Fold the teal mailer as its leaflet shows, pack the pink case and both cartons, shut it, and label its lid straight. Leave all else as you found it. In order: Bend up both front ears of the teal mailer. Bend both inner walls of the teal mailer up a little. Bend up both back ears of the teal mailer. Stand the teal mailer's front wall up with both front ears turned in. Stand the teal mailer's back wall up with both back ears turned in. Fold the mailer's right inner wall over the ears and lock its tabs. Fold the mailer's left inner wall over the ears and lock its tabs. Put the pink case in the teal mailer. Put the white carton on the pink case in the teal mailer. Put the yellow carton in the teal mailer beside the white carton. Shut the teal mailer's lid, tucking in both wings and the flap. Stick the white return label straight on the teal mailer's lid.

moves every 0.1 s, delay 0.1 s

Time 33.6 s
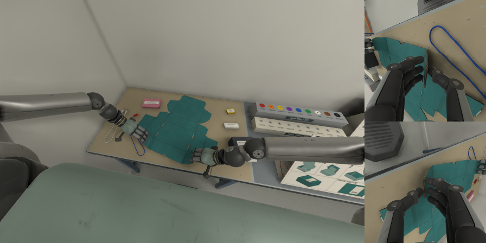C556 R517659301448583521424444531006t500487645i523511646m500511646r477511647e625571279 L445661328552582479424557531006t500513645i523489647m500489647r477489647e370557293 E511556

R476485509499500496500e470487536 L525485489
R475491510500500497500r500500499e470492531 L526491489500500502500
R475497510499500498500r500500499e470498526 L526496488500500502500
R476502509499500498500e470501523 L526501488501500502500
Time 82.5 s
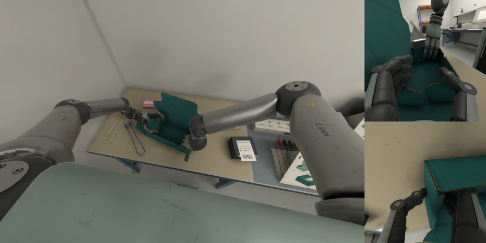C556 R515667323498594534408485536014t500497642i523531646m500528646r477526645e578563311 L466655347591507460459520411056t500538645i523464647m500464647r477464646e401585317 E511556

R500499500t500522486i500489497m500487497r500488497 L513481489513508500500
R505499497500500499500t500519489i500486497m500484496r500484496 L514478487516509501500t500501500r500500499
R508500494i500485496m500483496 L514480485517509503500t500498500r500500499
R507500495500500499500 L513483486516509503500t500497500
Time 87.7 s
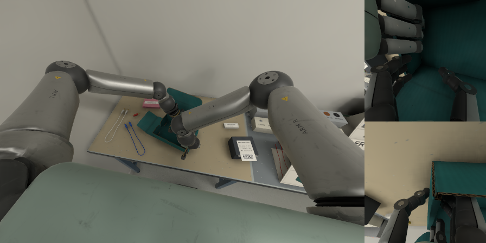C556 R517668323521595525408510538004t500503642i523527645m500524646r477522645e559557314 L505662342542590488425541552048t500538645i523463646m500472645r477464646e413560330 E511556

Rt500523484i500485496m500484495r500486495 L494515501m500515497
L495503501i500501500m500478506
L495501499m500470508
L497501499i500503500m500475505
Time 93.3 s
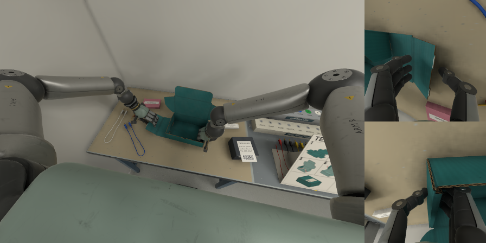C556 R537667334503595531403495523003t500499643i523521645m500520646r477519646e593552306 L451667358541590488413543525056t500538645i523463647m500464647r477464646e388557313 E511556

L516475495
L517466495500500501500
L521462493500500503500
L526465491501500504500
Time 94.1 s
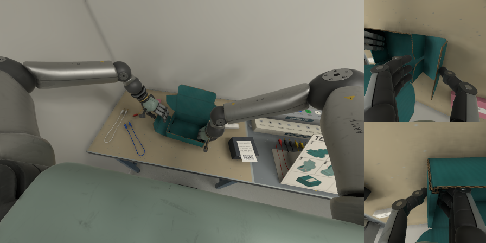C556 R537667334503595531403495523003t500498643i523521645m500519646r477518646e593551306 L472644353537592490411538525058t500539645i523463647m500464647r477464646e392547317 E511556

L543493487501500504500
L544500486501500504500t500497500
L542507487501500504500
L539513488501500504500e539506519
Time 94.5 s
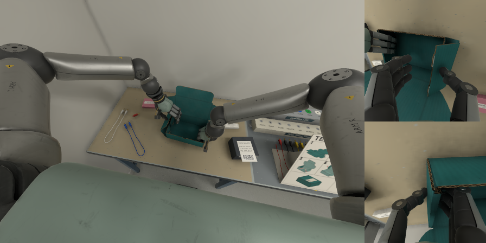C556 R537667334503595531403495523003t500498643i523520645m500519646r477518646e592551306 L490642348531595492409532526057t500539645i523463647m500464647r477464646e406547326 E511556

L529516490501500503500e532506514
L514514495
L499501499
L485477503500500498500
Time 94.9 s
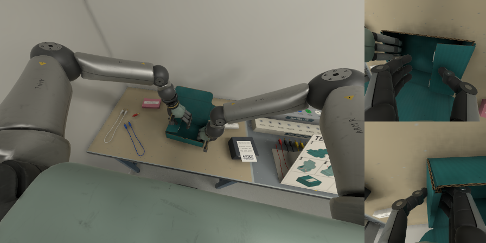C556 R536667334503595531403495523003t500498643i523520645m500519646r477518646e592551306 L499648345527596493407528526055t500537645i523463647m500464647r477464646e414548329 E511556

L474464506499500497500
L465468508499500496500
L458479510499500496500t500501501
L454490512499500497500e468495480
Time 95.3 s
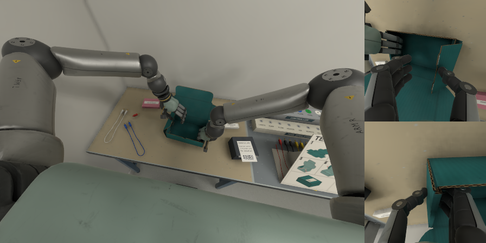C556 R537666334503595531403495523003t500498643i523520645m500519646r477518646e592551306 L487635348531595492409532525055t500537645i523463647m500464647r477464646e399543322 E511556

L452497514499500497500t500501500e471496480
L451500513499500497500
L451504513499500498500
L454511512499500498500
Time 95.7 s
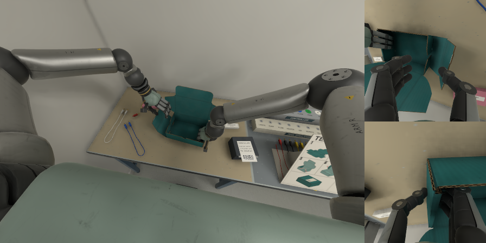C556 R537667334503595531403495523003t500498643i523520645m500519646r477518646e592551306 L466634354536593490411537525056t500538645i523463647m500464647r477464646e386543312 E511556

L456518512500500498500
L458522511500500498500
L467519509
L483510503500500500500
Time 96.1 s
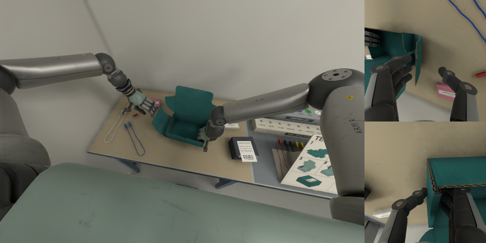C556 R537667334503595531403495523003t500498643i523520645m500519646r477518646e593551306 L447643360539591489412541524056t500538645i523463647m500464647r477464646e381547308 E511556

hold
hold
L502498499500500500500
L501499499
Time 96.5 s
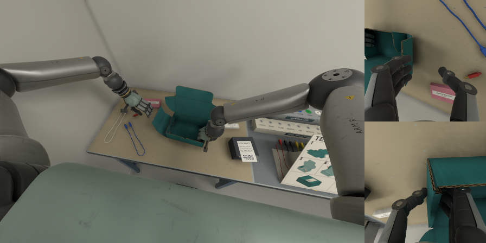C556 R537667334503595531403495523003t500498643i523520645m500519646r477518646e592551306 L444644360539591489412541524056t500538645i523463647m500464647r477464646e381548308 E511556

hold
hold
L504516501500501499500
L508532503500502499500e515511515
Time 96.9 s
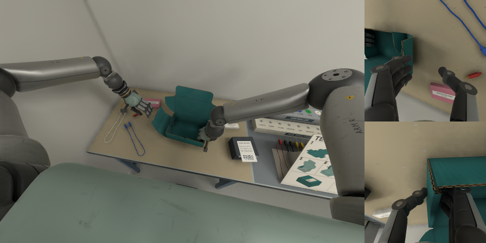C556 R537667334503595531403495523003t500498643i523520645m500519646r477518646e593551306 L445645360540591489412541525056t500538645i523463647m500464647r477464646e382549309 E511556

L513535501
L517527498
L518511494500500499500
L520493492
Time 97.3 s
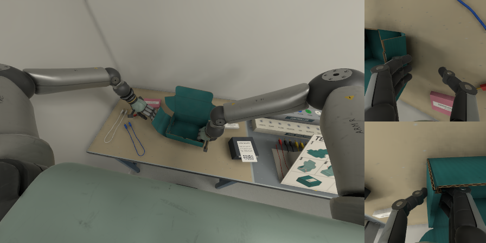C556 R537667334503595531403495523003t500498643i523520645m500519646r477518646e592551305 L450659360540591487413542526056t500538645i523463647m500464647r477464646e387554313 E511556

L527481490501500502500
L535476488502500504500
L543478487502500506500e518489515
L547485485502500508500e528489521
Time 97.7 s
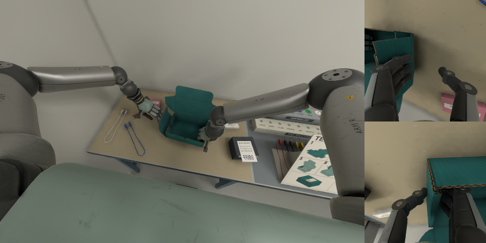C556 R537666334503595531403495523003t500498643i523520645m500519646r477518646e593551306 L463651357537592489412539527056t500538645i523464647m500464647r477464646e391550316 E511556

L546497485503500510500
L542508486503500511500
L530516489503500513500i500499500m500499500
L517518493504500514500i500498500
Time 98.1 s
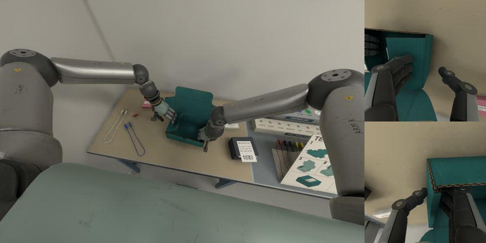C556 R537667334503595531403495523003t500498643i523520645m500519646r477518646e592552306 L481652351522597493407523528055t500538645i523465646m500465647r477464646e407550327 E511556

L508519496505500515500
L502518498505500515500i500499500m500498500
Rt500524484m500483493 L500511499503500509500
hold
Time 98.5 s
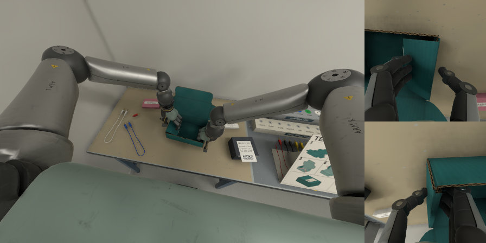C556 R537667334503595531403495523003t500498643i523520645m500519646r477518646e592552306 L484660350501600500404501529056t500538645i523463646m500464646r477464646e422551332 E511556

hold
Lm500501500
Li500501500
L500500498t500498500i500500501m500502500
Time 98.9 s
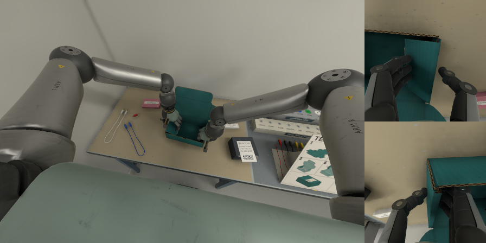C556 R537667334503595531403495523003t500498643i523520645m500519646r477518646e592552306 L483660351501600500404501529057t500538645i523463646m500463646r477464646e422551332 E511556

L499503498503500500500t500495500i500500501m500505500
L498507497506501499500i500499500m500500501
L497508496508501498500t500495500m500499500e493503498
L497507496509500497500t500495500i500500499e490503497
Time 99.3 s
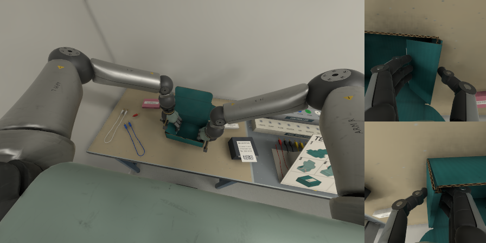C556 R537667334503595531403495523003t500498643i523520645m500519646r477518646e592552306 L483662350502600506405500530051t500534645i523463647m500465647r477464646e419552331 E511556

L497507496509500497500t500495500e490504497
L497507496509500498500t500495500
L496506497509500498500t500495500
L496505497508500497500t500495500
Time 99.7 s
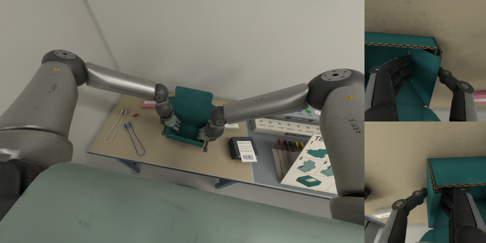C556 R537667334503595531403495523003t500498643i523520645m500519646r477518646e592551306 L482665349506598519405500530048t500530645i523463646m500464646r477464646e415554330 E511556

L495505497507500496500t500495500
L495504498506501496500t500495500i500500501
L496503499503501496500t500495500
Rt500523485i500485494 L497502499500502495500t500495500
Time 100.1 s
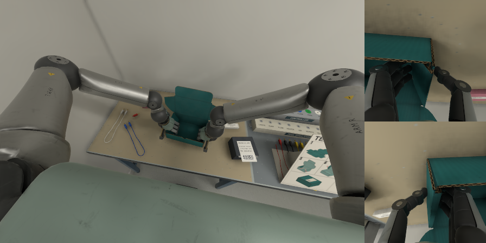C556 R537667334503595531403495523003t500498643i523520645m500519646r477518646e592551306 L480667349512595528405503531043t500524645i523461646m500464646r477464646e408556327 E511556

L497501500499502494500t500495500i500501500
L498500500499502493500t500495500i500501500
L499500500498503493500t500495500i500501500
L499499500498503494500t500495500i500501500
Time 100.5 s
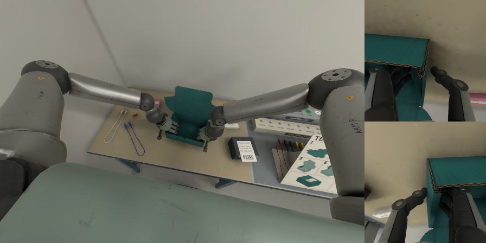C556 R537667334503595531403495523003t500498643i523520645m500519646r477518646e592551306 L479668349521594526406512533038t500519645i523460647m500463646r477464646e400558322 E511556

L499498500499502495500t500495500i500500499
L499498500499501496500t500495500
Lt500495500
L500499499500501499500t500495500i500501500
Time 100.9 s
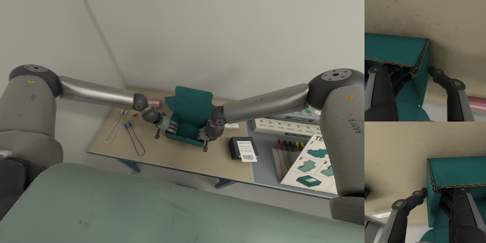C556 R537667334503595531403495523003t500498643i523520645m500519646r477518646e592551306 L479668349529593523408520535033t500514645i523459646m500463647r477464646e397558320 E511556

Lt500495500i500501500m500501500
Lt500495498i500504500m500503500r500503500
L501499499t500484491i500512499m500511498r500510498
L502500499t500474484i500519498m500518497r500517497
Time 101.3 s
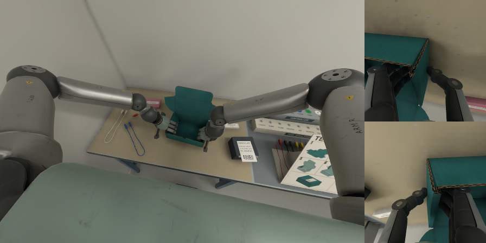C556 R537667334503595531403495523003t500498643i523520645m500519646r477518646e592551306 L479668349529593523409520535030t500510645i523459646m500463647r477465646e396558320 E511556

L503500498t500473482i500519497m500519496r500516497
L503499498500500501500t500474484i500518497m500519496r500515497
Li500515497m500517496r500515497
L504498499501500501500t500478487
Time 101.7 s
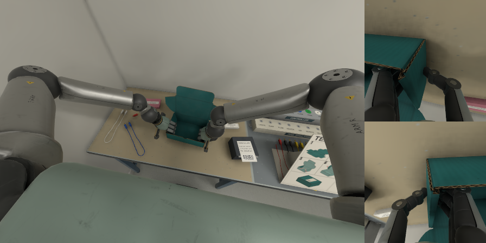C556 R538667334503595531403496523003t500498643i523520645m500519645r477518646e593551306 L478668349528593523408519536012t500501640i523470646m500472645r477474645e397558320 E511556

L504498498501500501500t500480488r500513496
L504498498500500501500
L504498499500500501500r500512497
hold
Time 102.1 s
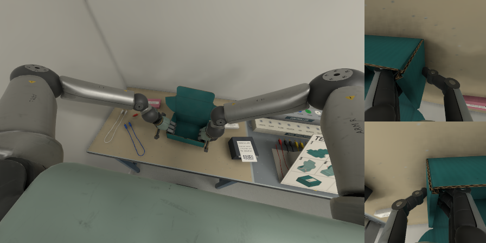C556 R538667334503595531403496523003t500498643i523520645m500519645r477518646e593551306 L478668349526594523408516536009t500500640i523471646m500473645r477475645e398558321 E511556

hold
L503498498
Lt500481489
hold
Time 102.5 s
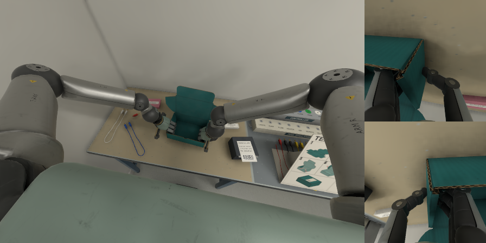C556 R538667334503595531403496523003t500498643i523520645m500519645r477518646e593551306 L478668349525594524408516536009t500500640i523471646m500473645r477475645e398558321 E511556

Rt500518489i500490496m500487495r500489496
Rt500506497i500496499m500496499r500496499 L502499499
Rt500499500i500501500m500501500r500501500 L500499500500500500500
R497498499 L498499501t500483490i500511497m500514496r500513496
R498496499499500501500i500501500m500501500r500501500 L496499501501500501500t500481489i500514496m500516495r500516495
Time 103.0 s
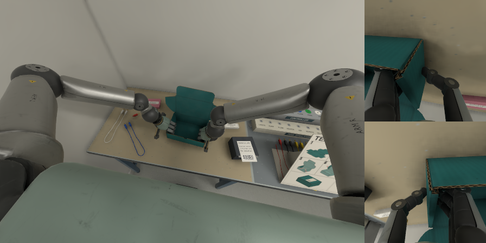C556 R537666334503595531403496523006t500496644i523520645m500520646r477519646e592551306 L477668349525594523408515536008t500499640i523471646m500473645r477475645e398558321 E511556

R497482500498501502500t500500499i500501500m500501500r500501500 L495499501
R497467501496502502500t500498500i500503500m500503500r500503500 L496499501500500501500
R497460500495503502500t500490500i500508500m500508500r500507500 L497499500501500503500t500482490m500517495r500516495
R496461501495502503500t500482501i500511501m500513500r500512500e503473496 L499499499502499505500
